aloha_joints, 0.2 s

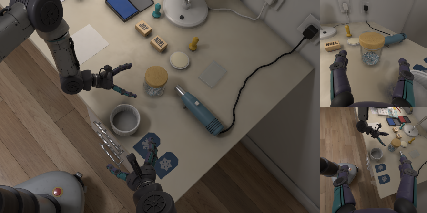R joints 113 -1 55 57 0 -63 -11, 367 103 285, -28 70 -66, 83 52 21, 83, tips 0 -50 96, 8 49 97, -8 49 97. L joints 92 64 18 105 -41 71 65, 349 373 85, 94 22 -26, 22 -97 0, 83, tips 0 50 96, 8 -49 97, -8 -49 97. Torso joints 415. Camera 355 -37 902, 10 38 -92, 99 5 12
[1.606, 1.113, 0.312, 1.841, -0.709, 1.244, 1.132, 1.00, 0.000, 0.050, 0.096, 0.008, -0.049, 0.097, -0.008, -0.049, 0.097, 1.966, -0.016, 0.955, 0.992, -0.001, -1.098, -0.194, 1.00, 0.000, -0.050, 0.096, 0.008, 0.049, 0.097, -0.008, 0.049, 0.097, 0.415]

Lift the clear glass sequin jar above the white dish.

[1.524, 1.038, 0.360, 1.719, -0.679, 1.219, 1.200, 1.00, 0.000, 0.050, 0.096, 0.008, -0.049, 0.097, -0.008, -0.049, 0.097, 1.918, 0.009, 0.967, 1.028, 0.034, -1.015, -0.188, 1.00, 0.000, -0.050, 0.096, 0.008, 0.049, 0.097, -0.008, 0.049, 0.097, 0.415]
